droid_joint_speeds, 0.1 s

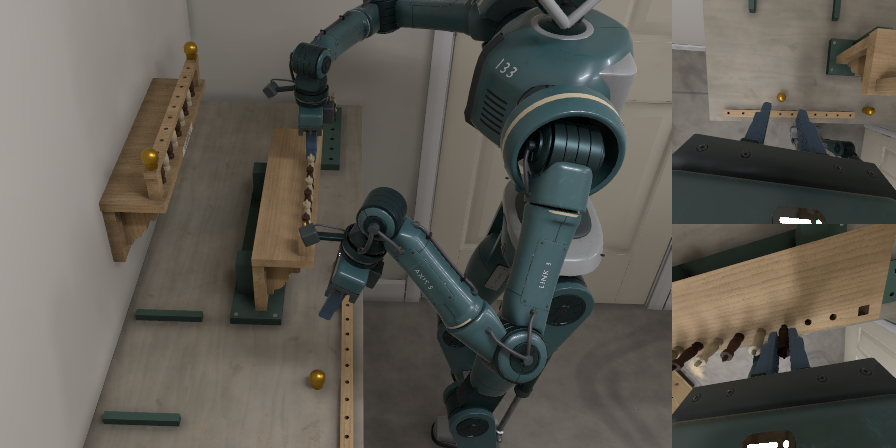R joints 76 35 -81 101 79 -93 65, 452 -128 201, 0 0 -100, 1 -100 0, 14. L joints 10 35 9 129 44 -115 10, 397 329 223, 35 -5 -94, -17 -99 -1, 36. Torso joints 483. Base. Camera 376 1169 1094, 1 -77 -64, -100 -3 2

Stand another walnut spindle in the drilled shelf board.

[-0.08, -0.01, -0.04, -0.04, -0.08, 0.07, -0.02, 1.00, 0.00, 0.00, 0.00, 0.00, 0.00, 0.00, 0.00, 0.67, 0.000, 0.000, 0.000, 0.00]
